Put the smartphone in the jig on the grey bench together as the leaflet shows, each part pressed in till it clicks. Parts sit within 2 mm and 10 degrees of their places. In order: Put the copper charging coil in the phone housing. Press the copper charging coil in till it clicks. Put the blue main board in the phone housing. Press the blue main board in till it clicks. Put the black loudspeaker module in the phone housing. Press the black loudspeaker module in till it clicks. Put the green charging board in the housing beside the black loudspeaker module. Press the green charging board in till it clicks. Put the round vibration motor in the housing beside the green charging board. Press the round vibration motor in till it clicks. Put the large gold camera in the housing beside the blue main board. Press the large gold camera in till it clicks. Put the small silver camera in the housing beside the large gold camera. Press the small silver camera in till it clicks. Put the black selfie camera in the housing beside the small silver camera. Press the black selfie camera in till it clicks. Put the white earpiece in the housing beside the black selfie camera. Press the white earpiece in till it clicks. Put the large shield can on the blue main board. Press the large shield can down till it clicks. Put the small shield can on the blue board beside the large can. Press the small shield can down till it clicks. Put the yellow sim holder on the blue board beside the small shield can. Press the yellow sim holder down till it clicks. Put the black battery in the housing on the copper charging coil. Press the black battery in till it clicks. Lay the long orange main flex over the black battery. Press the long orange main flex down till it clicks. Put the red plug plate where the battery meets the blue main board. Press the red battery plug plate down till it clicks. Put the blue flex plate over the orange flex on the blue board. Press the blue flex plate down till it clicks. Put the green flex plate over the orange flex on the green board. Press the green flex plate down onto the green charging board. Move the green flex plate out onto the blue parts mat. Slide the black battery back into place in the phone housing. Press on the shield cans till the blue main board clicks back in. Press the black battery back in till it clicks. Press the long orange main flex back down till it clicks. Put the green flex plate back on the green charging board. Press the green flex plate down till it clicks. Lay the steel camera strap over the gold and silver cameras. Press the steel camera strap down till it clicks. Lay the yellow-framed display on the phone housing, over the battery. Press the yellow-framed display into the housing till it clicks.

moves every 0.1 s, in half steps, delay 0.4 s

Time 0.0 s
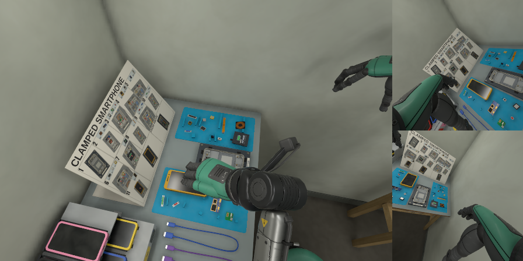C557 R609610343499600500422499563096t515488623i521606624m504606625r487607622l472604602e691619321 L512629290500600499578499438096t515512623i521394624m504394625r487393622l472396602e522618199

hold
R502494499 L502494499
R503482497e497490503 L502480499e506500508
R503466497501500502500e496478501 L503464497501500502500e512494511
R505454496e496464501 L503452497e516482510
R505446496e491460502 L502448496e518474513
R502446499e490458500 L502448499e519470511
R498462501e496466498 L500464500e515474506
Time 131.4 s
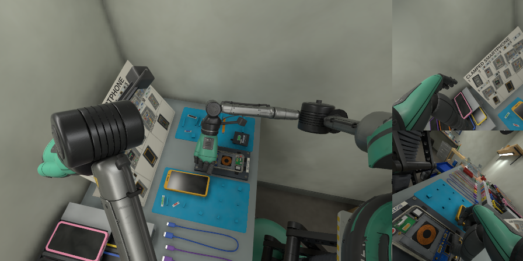C557 R512687329498599489482489402013t517527610i518565608m507544574r490540566l479539560e597643351 L457595288501600499593499465096t515512623i521394624m504394625r487393622l472396602e505595215

R500500500500502500500t500502499i500499499
R501500507499510499500t500502499i500497499l500500499
R500498516499522496500t500502500i500499500l500499500
R498498528498538494500t500501499i500498499l500500499
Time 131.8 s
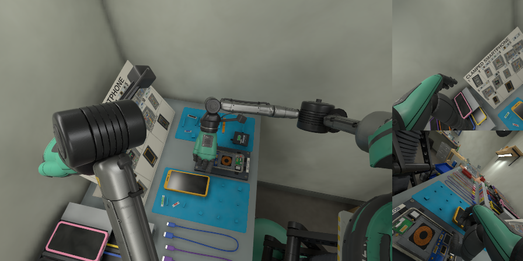C557 R512684329498599489482488402011t517528607i518565608m507544574r490540566l479539560e596643351 L457595288501600499593499464096t515512623i521394624m504394625r487393622l472396602e505595215

R499500538496550496500t500501500i500501500l500500501
R499500541495554494500e547494514
R500500543495556494500i500501501
R500500540493556495500
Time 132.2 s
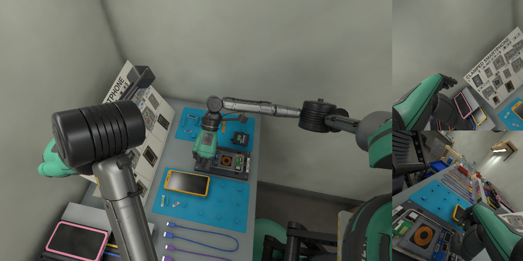C557 R511684331498599488470488405009t517530606i518563608m507544574r490540566l479539559e598643352 L457595288501600499593499464096t515512623i521394624m504394625r487393622l472396602e505595215

R500500540492556497500t500499500
R500498540493556498500
R500500540493556498500
R500500540493554498500
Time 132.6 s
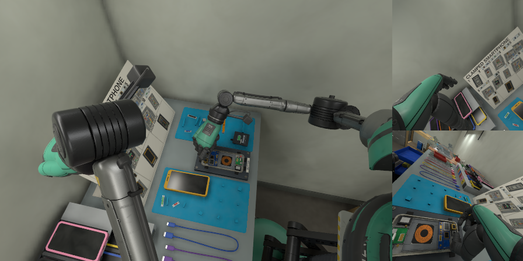C557 R511684340498599484435487425008t517531606i518564608m507544574r490540566l479539560e607642354 L457595288501600499593499464096t515512623i521394624m504394625r487393622l472396602e505595215

R500500540493554498500
R502500541492556499500
R500500540493556501500
R500500540493556501500
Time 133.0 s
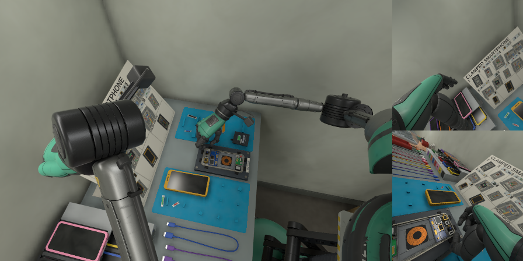C557 R511685349492598480410485459009t517530606i518564608m507544574r490540566l479539560e617641355 L457595288501600499593499464096t515512623i521394624m504394625r487393622l472396602e505595215

R502500538491556502500
R502500538493556504500
R501500537493556504500
R501500537493556504500
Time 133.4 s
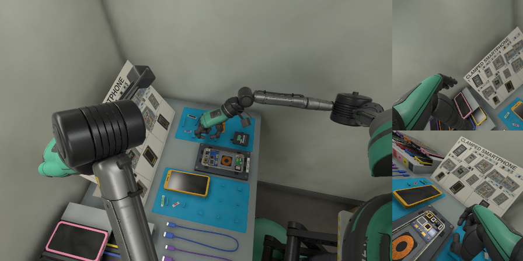C557 R511684357484597479401484498009t517530606i518564608m507544574r490540566l479539560e624640356 L457595288501600499593499464096t515512623i521394624m504394625r487393622l472396602e505595215

R501502537493556504500
R501502537494556505500
R502500538495558507500
R503500537497558505500
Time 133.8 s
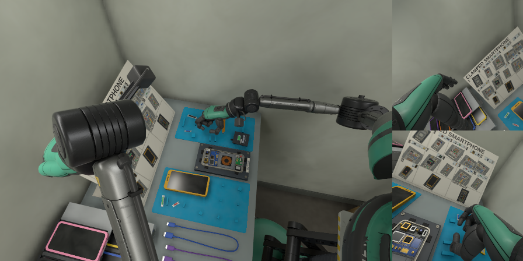C557 R511685366474595481409483539009t517530606i518564608m507544574r490540566l479539560e629641354 L457595288501600499593499464096t515512623i521394624m504394625r487393622l472396602e505595215

R502502536497556505500
R499508535498556507500
R499514535498556507500
R498516531498552507500
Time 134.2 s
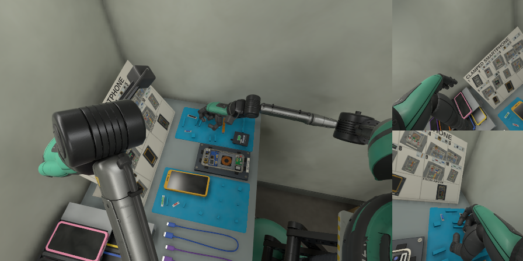C557 R511684374464593490433482572009t517530606i518564608m507544574r490540566l479539560e629650345 L457595288501600499593499464096t515512623i521394624m504394625r487393622l472396602e505595215

R498516525500544506500
R499514517500530503500
R499510508500516500500
hold
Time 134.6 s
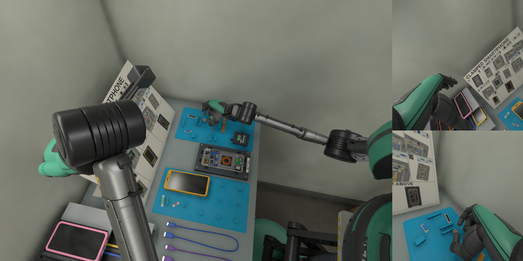C557 R510686383457590503468481593009t517530606i518564608m507544574r490540566l479539560e622660333 L457595288501600499593499464096t515512623i521394624m504394625r487393622l472396602e505595215

R500502500500502500500
hold
hold
hold
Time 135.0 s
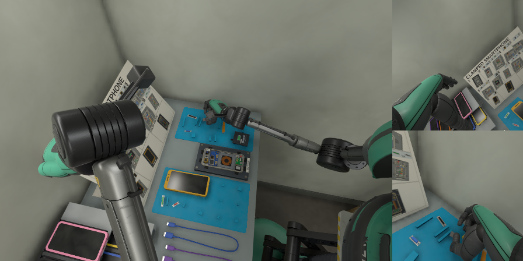C557 R510689386457590511486481597009t517530606i518564608m507544574r490540566l479539560e615663327 L457595288501600499593499464096t515512623i521394624m504394625r487393622l472396602e505595215

R495516497502504485500
R490530498506506473500
R490528498506504479500
R496520498t500502500i500497500
R501508499t500505500i500495500
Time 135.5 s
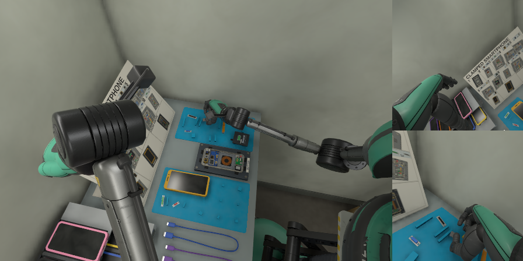C557 R510689386457590511487481597009t517530606i518564608m507544574r490540566l479539560e615664327 L457595288501600499593499464096t515512623i521394624m504394625r487393622l472396602e505595215

Ri500495500
Ri501495500
Ri501495500
Rt500502500i501494500
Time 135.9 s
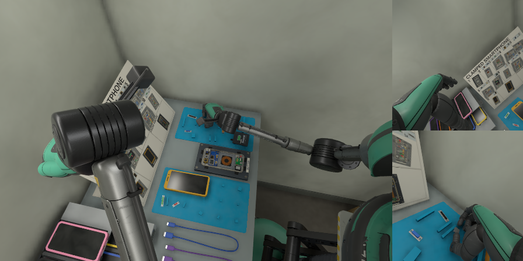C557 R509694386469594515487480597008t517530606i518563608m507544574r490540566l479539560e609663327 L457595288501600499593499464096t515512623i521394624m504394625r487393622l472396602e505595215

Rt500499500i500499499l500500499
R500502500t500501498i500497497m500500499r500501498l500500498
R500502500t500502498m500500497r500500497l501500497
R500494500t500503499i500497499
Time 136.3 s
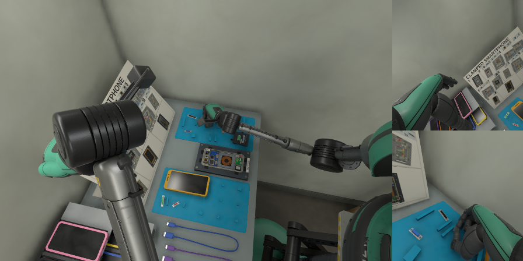C557 R509695386469594515487480597001t518534606i519557608m507544574r490540566l479539560e609663327 L457595288501600499593499464096t515512623i521394624m504394625r487393622l472396602e505595215

R499488499t500502499m500500497r500500497l501500497
R500488497499492496500m500500497
R502494493498482491500l500501498
R504498486497470487500r499501499
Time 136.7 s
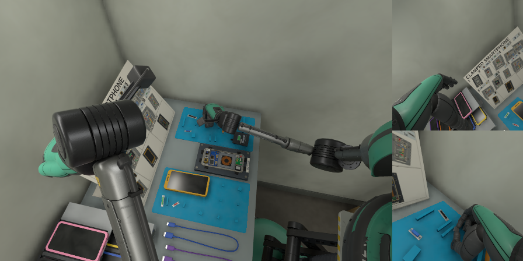C557 R509695386469594515487480597002t518534606i518557608m507544573r490540564l479539558e609663327 L457595288501600499593499464096t515512623i521394624m504394625r487393622l472396602e505595215

R504498480495458483500e527482537
R504498480497454481500e527476546
R504500480498452480500
R503500479500452479500
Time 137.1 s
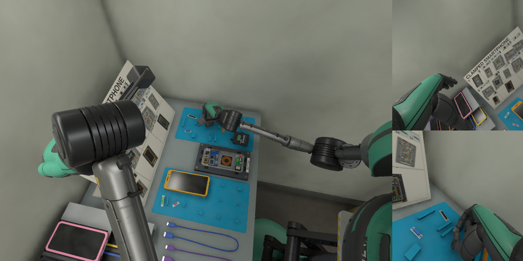C557 R509693385471595512480481596001t518534606i518557608m507544569r491540561l479539555e610663328 L457595288501600499593499464096t515512623i521394624m504394625r487393622l472396602e505595215

R501500477501454480500
R503500479504454480500t500503499i501496498m500500499r500501499
R504502478505454482500m500500498l500501499
R504502480507458483500r500501498
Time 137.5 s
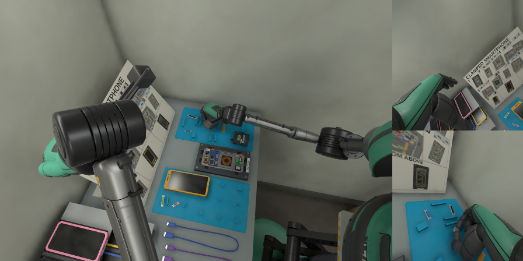C557 R511693380482598504449488585001t518534606i518557608m507544568r490541561l479540555e615658337 L457595288501600499593499464096t515512623i521394624m504394625r487393622l472396602e505595215

R503502482507466486500
R501500489503476492500m500501499l500500499
R502502493502486496500
R500504497
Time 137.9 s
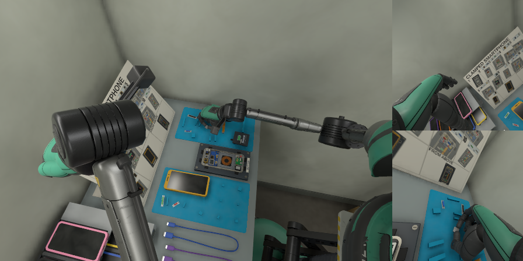C557 R512694376496600503422495562001t518534607i519556608m507544567r490541560l479540555e617653343 L457595288501600499593499464096t515512623i521394624m504394625r487393622l472396602e505595215

R501506499i500497498
R500504500t500501499i500499499
Rt500499500i500501500
Rt500498500
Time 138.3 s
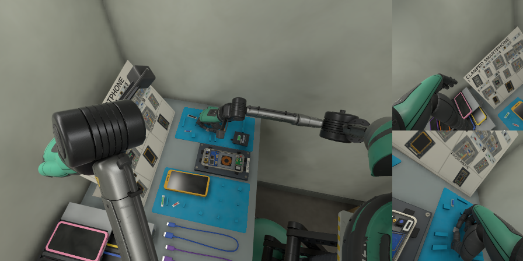C557 R512694373502600507411498546002t517534607i519556608m507545566r490542559l478541553e618651346 L457595288501600499593499464096t515512623i521394624m504394625r487393622l472396602e505595215

Rt500497500i500502500
Rt500497500i499505500m500499503r500500502l500500502
Rt500499500m500499505
Rt500501500m500500506l501498503
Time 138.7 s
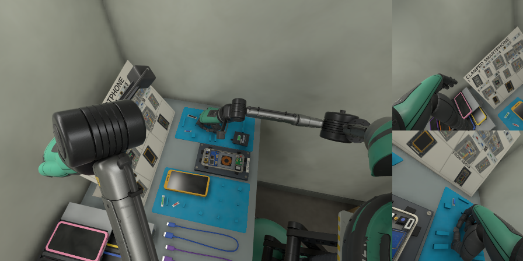C557 R512695373502600507411499546002t517534606i519557608m507545566r490542559l478541553e618651346 L457595288501600499593499464096t515512623i521394624m504394625r487393622l472396602e505595215

Rm499500505r500500502l501499504
R500490500m499500502l501499503
R500480500500498500500t500498500i500503500m500500502r500500502
R500482500500490500500r500500502l500500502
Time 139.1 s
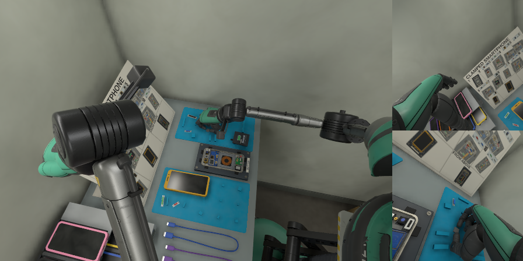C557 R512695373502600507411499546007t517530606i518561608m507544568r490542560l478541555e618651346 L457595288501600499593499464096t515512623i521394624m504394625r487393622l472396602e505595215

R500492500499478499500i500502499r500500502
R500496500497462500500
R497496500496448501500r500499501
R499496501496442501500r500499501
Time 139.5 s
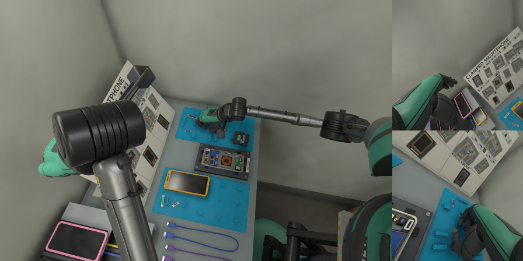C557 R512693373502600507411498546007t517531606i518563608m506544573r490542562l479539558e618650347 L457595288501600499593499464096t515512623i521394624m504394625r487393622l472396602e505595215

R499494501496442501500
R497494500496442501500r500499501
R497496500497442500500
R499496501497442500500
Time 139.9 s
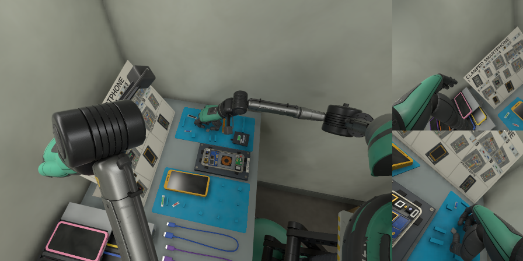C557 R512692373500600506402499521010t517530606i518565607m507544574r490541564l478539560e619646351 L457595288501600499593499464096t515512623i521394624m504394625r487393622l472396602e505595215

R499496501497442500500
R499496499497442500500
R497494497496442498500
R499494499497442497500
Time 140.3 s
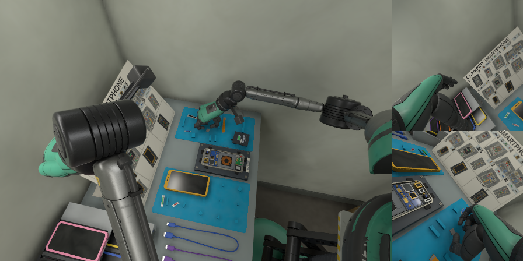C557 R511691373498600503402499479010t517530606i518565607m507544574r490540566l478539560e616642355 L457595288501600499593499464096t515512623i521394624m504394625r487393622l472396602e505595215

R497496500499442499500
R497496500499448499500
R499496499499456499500
R500498500500470497500
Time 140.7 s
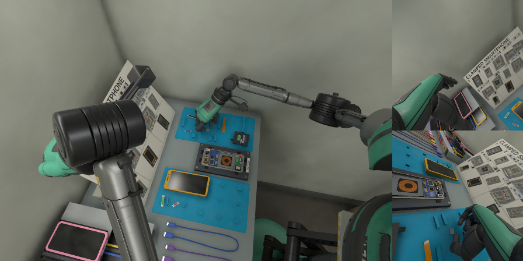C557 R511690373498600501419498441010t517530606i518565607m507544574r490540566l478539560e606640356 L457595288501600499593499464096t515512623i521394624m504394625r487393622l472396602e505595215

R500498500500484497500
hold
R501500499500498500500
hold
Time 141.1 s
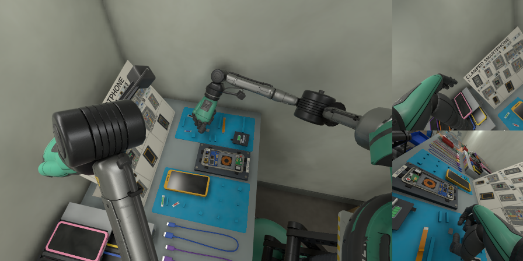C557 R510689373499600499447498415010t517530606i518565607m507544574r490540566l478539560e593636355 L457595288501600499593499464096t515512623i521394624m504394625r487393622l472396602e505595215

hold
hold
R506516498500496500500
R509532495500492500500
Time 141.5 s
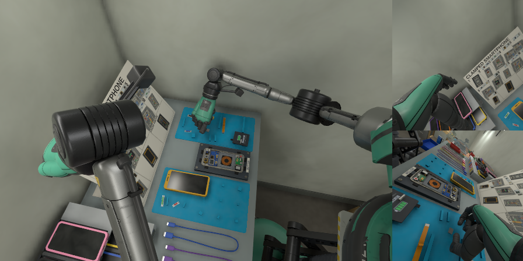C557 R511689373500600499454499411010t517530606i518565607m507544574r490540566l478539560e590634354 L457595288501600499593499464096t515512623i521394624m504394625r487393622l472396602e505595215

R509532495
R503520497
hold
R500502500
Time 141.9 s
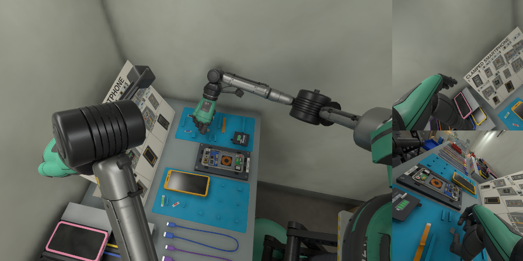C557 R511692372500600499456499410010t517530606i518565607m507544574r490540566l478539560e590635354 L457595288501600499593499464096t515512623i521394624m504394625r487393622l472396602e505595215

Rt500503500i500498500
Rt500505500i500496501
hold
Ri500495500
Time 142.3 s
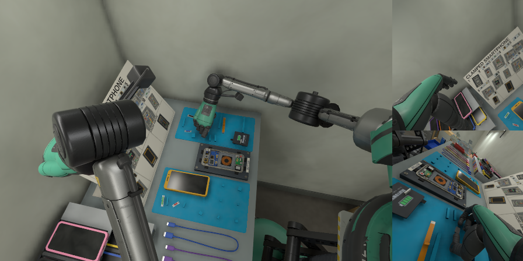C557 R512695372500600499457499410010t517530606i518565607m507544574r490540566l478539560e589636353 L457595288501600499593499464096t515512623i521394624m504394625r487393622l472396602e505595215

Ri500495500
Rt500501500i501495500
Rt500498499i500499499
Rt501501498i501497498m500500498r500501498l501500498
R501500501m500500497r500500497
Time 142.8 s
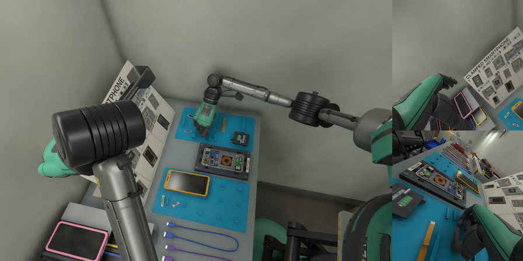C557 R512695372500600499457499410003t517534606i518561608m507544574r490540566l478539560e589636353 L457595288501600499593499464096t515512623i521394624m504394625r487393622l472396602e505595215

R500494500t500504499m500500497r500500497l501500497
R500482497i500497499m500500497r500500497
R503458482500496500500m500500497r500500497l500500498
R505440463500492500500i500496499m500500497r500500497l500500498
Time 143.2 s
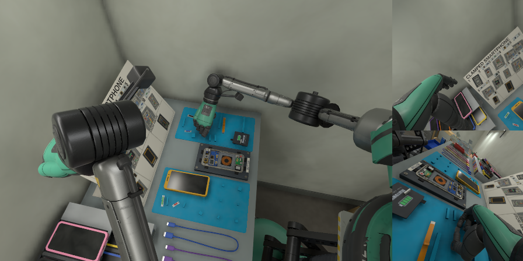C557 R512695372500600499457499410003t517533606i518559607m507544573r490540565l479539559e589636353 L457595288501600499593499464096t515512623i521394624m504394625r487393622l472396602e505595215

R505452437500486500500m500500497r500500497l500500498
R508476418500482500500
R507492408500480500500t501504498m500500497r500501498l500501498
R507500408500482500500
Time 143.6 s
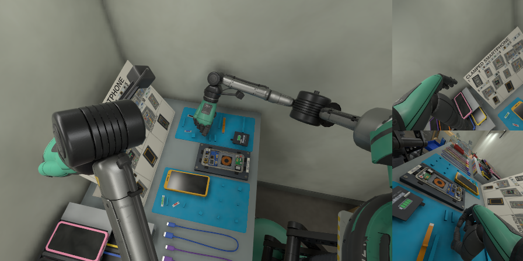C557 R512691370500600499458499409003t517534606i518559608m507544569r490540562l479539556e591636354 L457595288501600499593499464096t515512623i521394624m504394625r487393622l472396602e505595215

R507510417497484500500
R507516430497484500500i501496498r500501499l500501499
R504518454
R502514475500494500500
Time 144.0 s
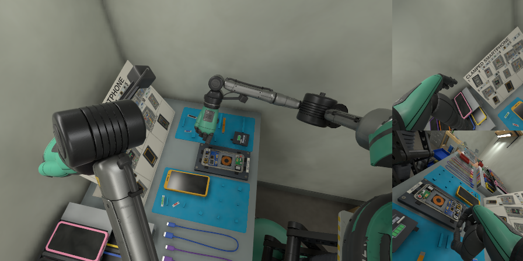C557 R514685355499600500469500405003t517534606i518559608m507544566r490540559l479540554e597639354 L457595288501600499593499464096t515512623i521394624m504394625r487393622l472396602e505595215

R502508490
R500502497
hold
hold
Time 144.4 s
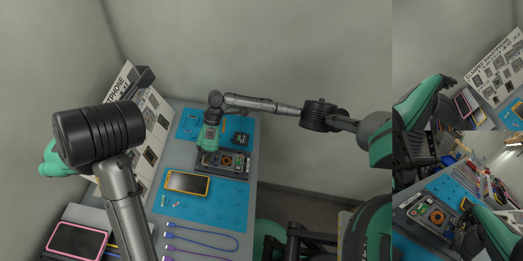C557 R515687340500600499479499402003t518534606i518558608m507544565r490541557l478541552e598643352 L457595288501600499593499464096t515512623i521394624m504394625r487393622l472396602e505595215

hold
R499504501500502500500
R499508501500504500500
R500510500
R500508500500502500500t500503499i500497498
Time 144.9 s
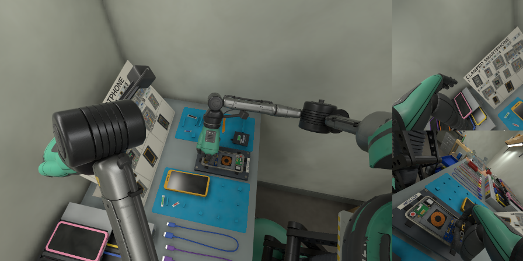C557 R515689339500600499481499402003t518534606i519558608m507544565r490542557l478541552e598643351 L457595288501600499593499464096t515512623i521394624m504394625r487393622l472396602e505595215

Rt500501500i500499500
Rt500499500i500501500
Rt500498500i500502500
R500500500
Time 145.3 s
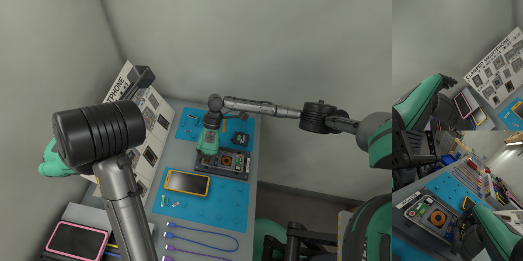C557 R515690339500600499479499402003t518534606i519558608m507544565r490542557l478541552e598644351 L457595288501600499593499464096t515512623i521394624m504394625r487393622l472396602e505595215

R500494500t500499500
R499486499t500501500
R493482501t500501500i500501500m500500503r500500502l500499502
R487484503m500500506r500498503l500499504
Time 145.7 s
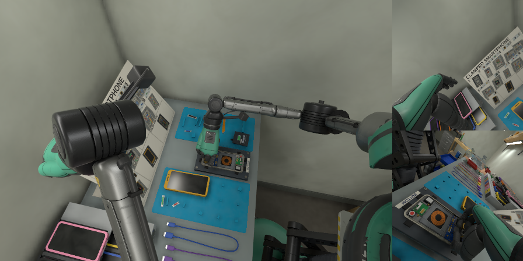C557 R515690339500600499478499402004t518532606i518559608m507544565r490542557l478541552e598644351 L457595288501600499593499464096t515512623i521394624m504394625r487393622l472396602e505595215

Rm500499507r500499506
R497498500m500500506l500500503
Rr500500504
Rr500500503l501499503
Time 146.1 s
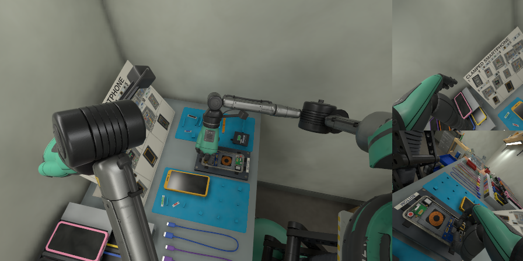C557 R514688339499600499478499402005t518533606i518561608m507544566r490541558l478541553e598643351 L457595288501600499593499464096t515512623i521394624m504394625r487393622l472396602e505595215

R500500497497500500500m499500501
R504506486489500502500
R507512475480500504500
R508516479484500503500
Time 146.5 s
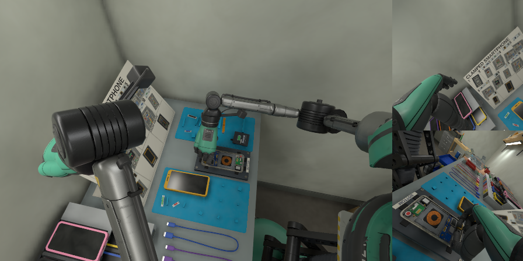C557 R513687339500600499478499402005t518533606i518561608m507544573r490540564l478540557e597643351 L457595288501600499593499464096t515512623i521394624m504394625r487393622l472396602e505595215

R503518492
R501520499
R501522499
R500528497
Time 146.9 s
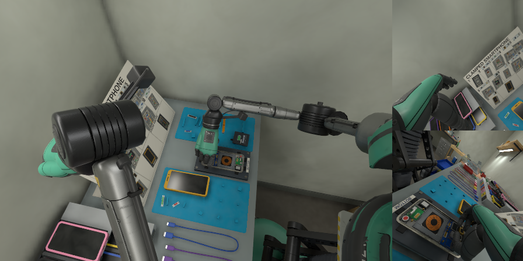C557 R514689336498599490479490403005t518533606i518561608m506543574r490540566l479539559e598644350 L457595288501600499593499464096t515512623i521394624m504394625r487393622l472396602e505595215

R500532497t499498503
R500532497i499500501
R500528497
R500508497t499497505i499499502
